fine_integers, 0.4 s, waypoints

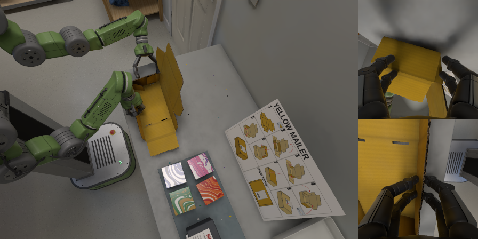R 404 -49 39, 3 0 -100, -100 -3 -3, 0, tips 19 -4 144, 18 8 147, -18 5 146, -18 -7 146. L 522 115 71, -13 -79 -60, 99 -5 -15, 93, tips 19 55 147, 18 -55 147, -18 -54 147, -18 55 147. Base. Camera 447 -481 885, 16 34 -93, 93 -36 3
40431,-4940,3897,-22443,21767,-341,0,1890,-406,14448,1842,776,14698,-1842,484,14622,-1842,-718,14617,52173,11477,7078,16911,17437,-9965,9347,1865,5490,14679,1842,-5457,14691,-1842,-5352,14734,-1842,5490,14659,0,0,0

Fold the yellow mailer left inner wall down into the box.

40316,-4682,3497,-22576,21648,-197,31,1853,1902,12953,1842,-3413,11613,-1842,-3466,11562,-1842,3425,11641,53819,12989,6578,16765,17532,-9076,9315,1868,5438,14671,1842,-5456,14696,-1842,-3925,14907,-1842,5059,14741,1,4,9
